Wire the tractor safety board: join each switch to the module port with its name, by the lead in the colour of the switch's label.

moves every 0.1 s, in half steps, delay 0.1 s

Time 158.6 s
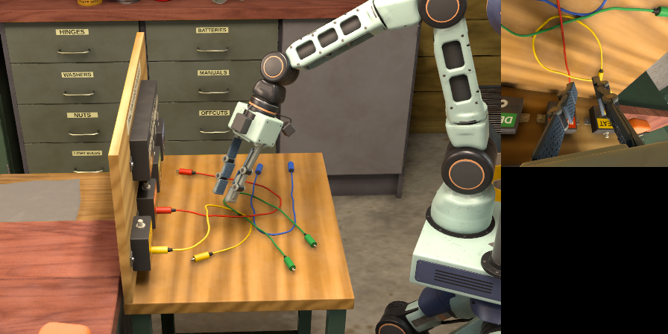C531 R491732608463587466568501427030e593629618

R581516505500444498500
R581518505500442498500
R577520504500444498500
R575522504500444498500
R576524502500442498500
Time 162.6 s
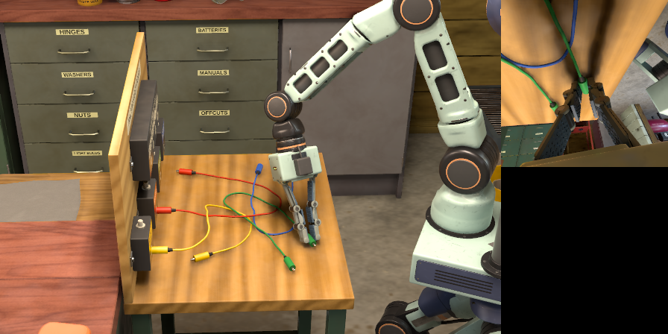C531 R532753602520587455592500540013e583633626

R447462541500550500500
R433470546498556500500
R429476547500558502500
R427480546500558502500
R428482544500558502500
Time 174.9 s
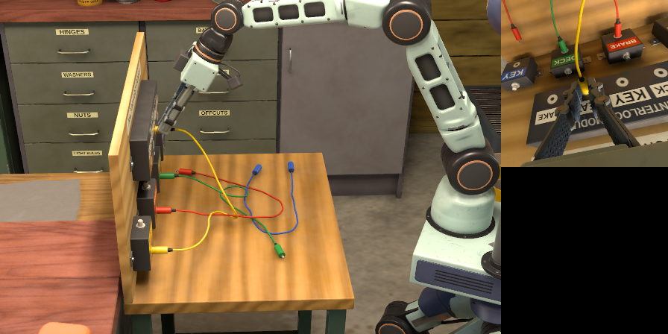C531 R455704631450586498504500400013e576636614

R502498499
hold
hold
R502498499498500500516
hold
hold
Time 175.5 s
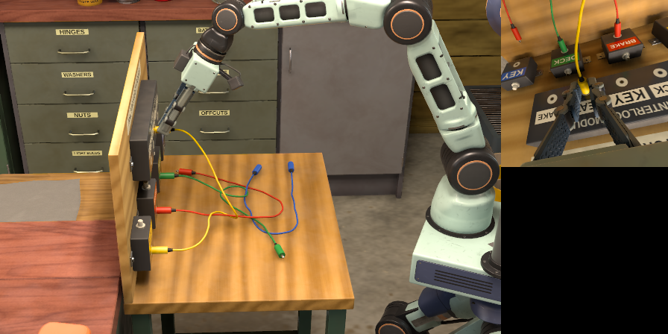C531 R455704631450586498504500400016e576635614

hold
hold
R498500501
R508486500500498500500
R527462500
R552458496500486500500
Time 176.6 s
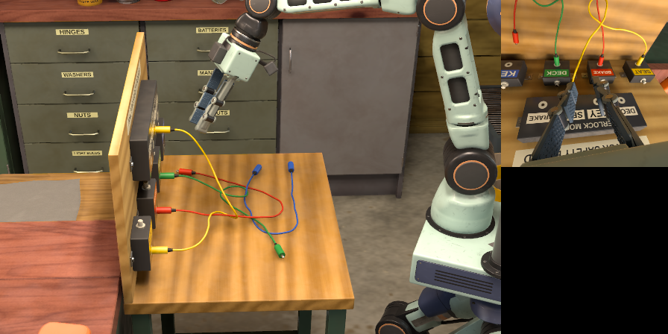C531 R477700626454586480541501409030e592629616

R573544470500446498500
R568548467500446498500
R563552468500444498500
R562554466500444498500
R557556467500446498500
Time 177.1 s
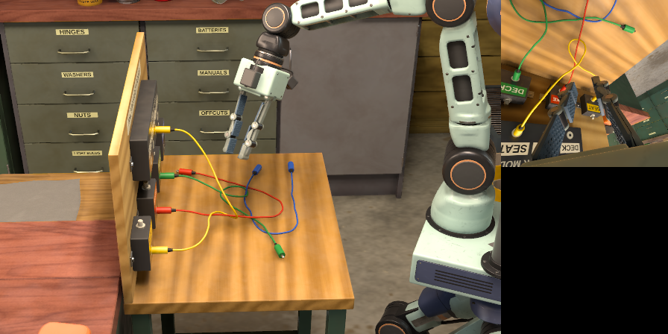C531 R496713618470586460581501441030e597628617

R554560464500444498500
R548562462500444498500
R544564461500446498500
R540568460500444500500
R535570459500444500500
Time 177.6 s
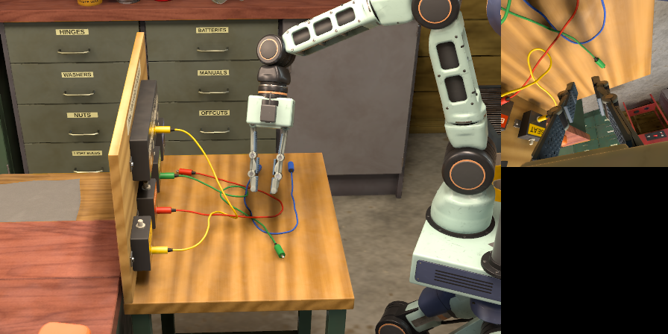C531 R510730607494587450599500489030e591630619

R528566461502450500500
R517558465502458500500
R510540476500472500500
R503518488500488500500
hold
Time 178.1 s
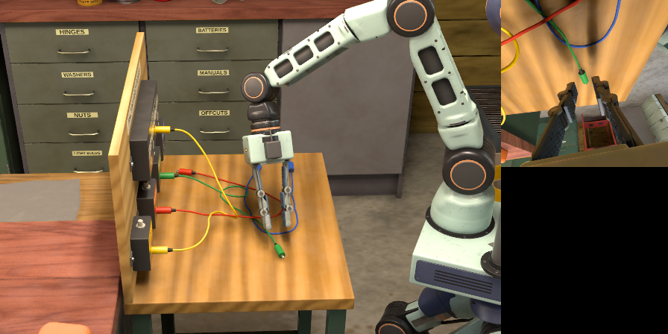C531 R515744599513587452597500526030e579635621

hold
hold
R500524490500498500500e485506492
R501544478500496500500
R502548474500496498500
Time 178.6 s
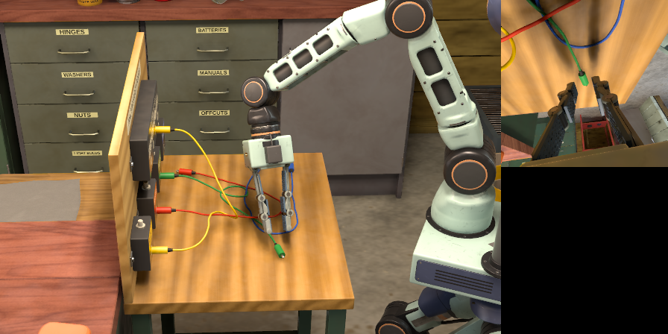C531 R515746598513587452596501528030e577635620

R503534480
R504528483
R504522484
R502514490
hold
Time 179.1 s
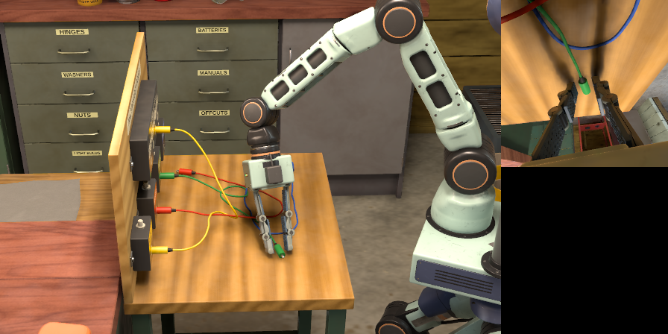C531 R516755592515587453596500530030e573638620

hold
R500506498500500502490
R500504500500500502490
R500504502498500500490
R498502501498500500477
R498502500
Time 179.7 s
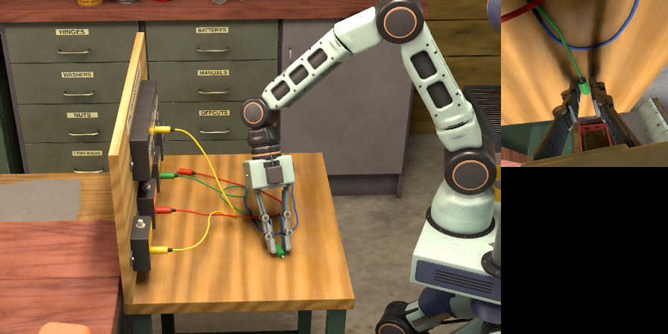C531 R516755592515587453595500530020e573638620

hold
hold
hold
R494474507500506500500
R489446512500512500500
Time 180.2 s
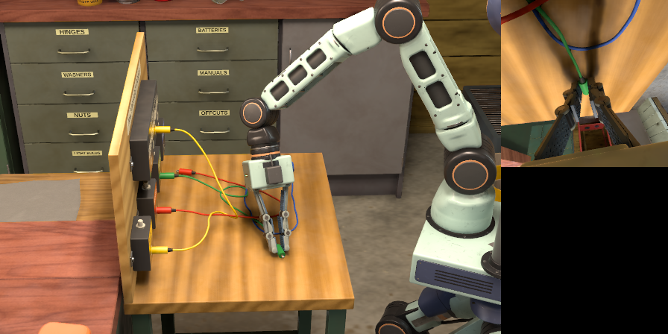C531 R516755592515587452595500530013e572638620

R478430515500528500500
R468428513500544500500
R460430511500552500500
R457434508498554500500
R453436507498556500500
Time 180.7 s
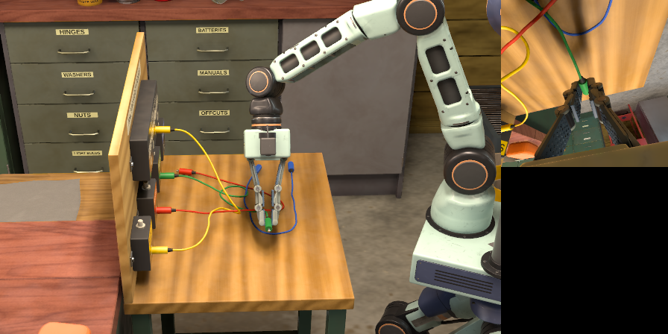C531 R509738596500587451600500500013e584632618

R453440505500554500500
R452442503500554502500
R450442504500554502500
R448444504500554502500
R446448501500554500500
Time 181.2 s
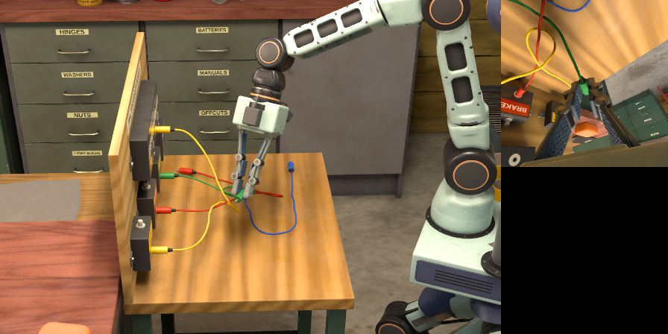C531 R496722597475587457587500450013e594629615

R446452501500556500500
R444454501500556502500
R442454500500556502500
R442460500500556500500
R439468498498556500500
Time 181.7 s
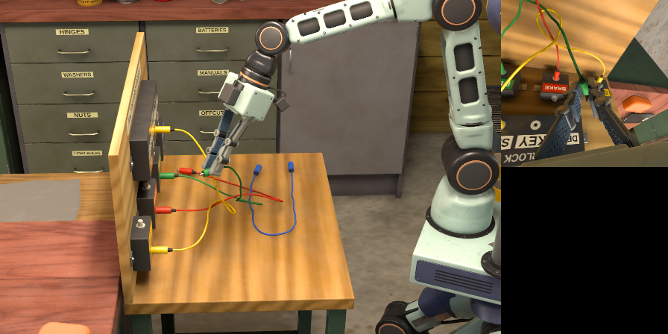C531 R483710598458587473555500417013e597628612

R437476497498556501500
R443490497500548502500
R455500497500538502500
R476504498500522502500
R492502500
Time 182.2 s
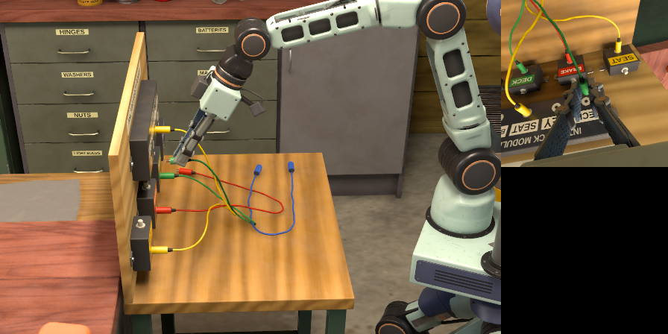C531 R466704597450587497507500400013e587631607

R500500500
hold
R498500500
R489500503500500498500
R480502507499502496500
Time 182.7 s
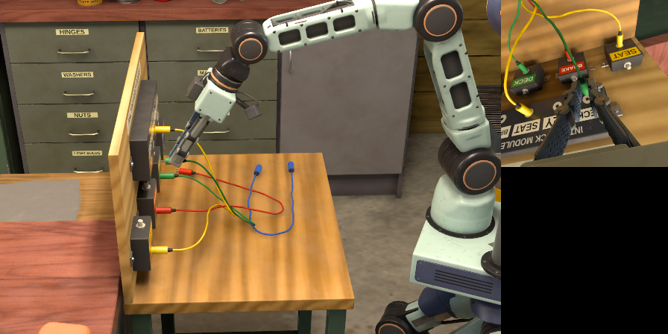C531 R464704597450586498504500400013e587631607

R478504505
R483502502500500500500
R486498499
R485498501
R485500501
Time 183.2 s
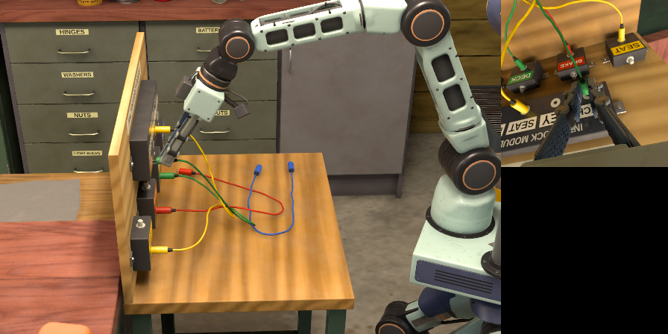C531 R460704598451587499503500400013e581633606

R485500501500500502500
R482500500
R482500500
R486500499
hold
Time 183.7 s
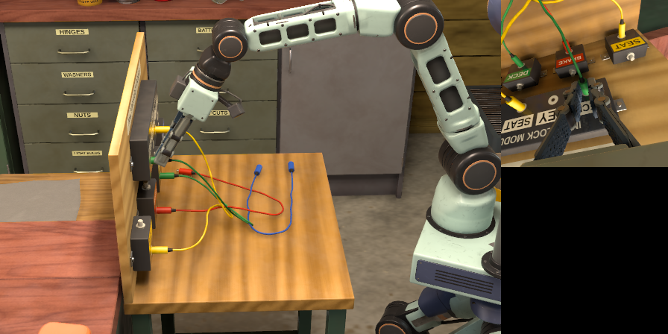C531 R457704598452588498503500400013e578635606

hold
R496500499
R502500500
hold
hold
R502500500500500498517
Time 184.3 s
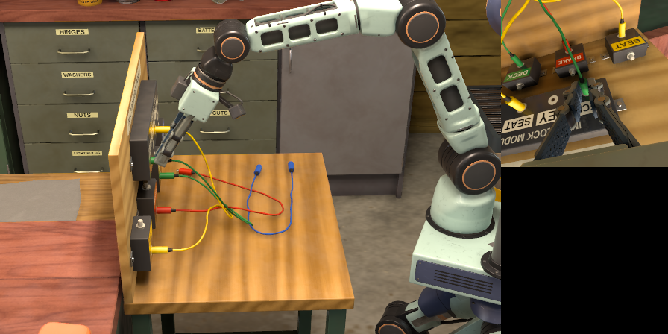C531 R457704598451587498503500400013e579634606

hold
hold
R500500500
hold
hold
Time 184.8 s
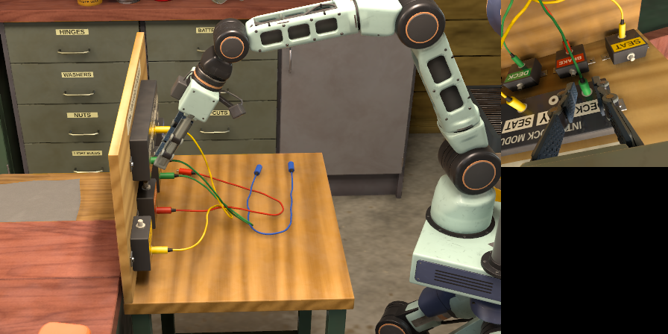C531 R457704598451587499503500400030e579634606

R502496500
R517474504
R538452511
R565456538
R578474568
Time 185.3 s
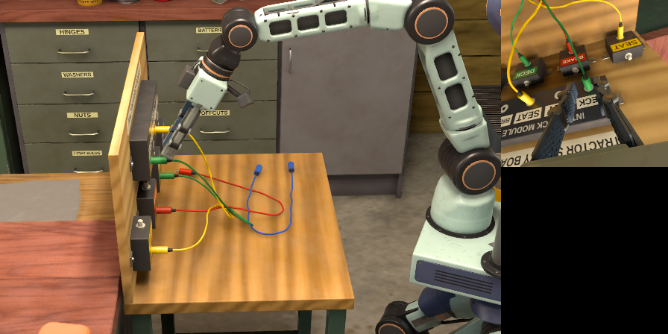C531 R463698600451587499503500400030e583633607

R577498589
R569516597
R552534599500504500500
R541546604500510500500
R526556603500512498500
